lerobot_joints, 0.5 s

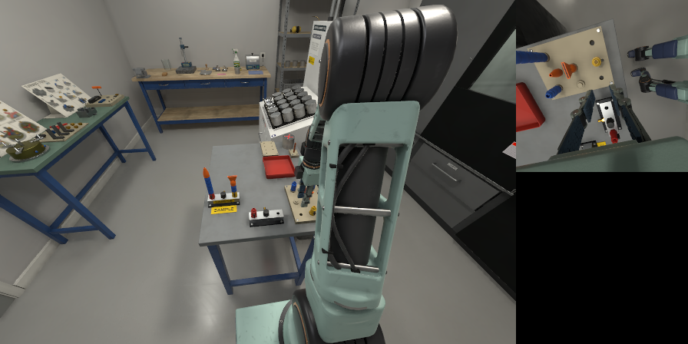R joints 1 20 -18 117 8 44 -113, 429 -119 113, 0 0 -100, -100 2 0, 36. Torso joints 399. Base. Camera 3 124 662, 74 -10 -67, -14 -99 0
{"j1.pos": 1.0, "j2.pos": 19.8, "j3.pos": -17.9, "j4.pos": 117.3, "j5.pos": 8.3, "j6.pos": 44.1, "j7.pos": -112.9, "grip.pos": 26, "t1.pos": 398.8, "forward.pos": 0.0, "left.pos": 0.0, "turn_left.pos": 0.0}

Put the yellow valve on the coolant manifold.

{"j1.pos": 17.4, "j2.pos": 21.5, "j3.pos": -5.2, "j4.pos": 115.4, "j5.pos": 2.3, "j6.pos": 43.4, "j7.pos": -171.5, "grip.pos": 26, "t1.pos": 398.8, "forward.pos": 0.1, "left.pos": 0.0, "turn_left.pos": 0.0}
